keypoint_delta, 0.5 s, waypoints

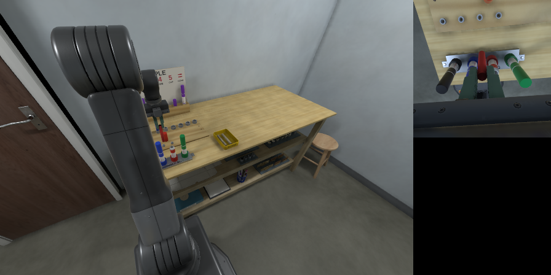R -231 436 600, 0 100 0, 90 0 44, 14. Base. Camera 1471, 0 65 76, 100 0 0

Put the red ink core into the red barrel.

R550493460504500502496500498 B500500500
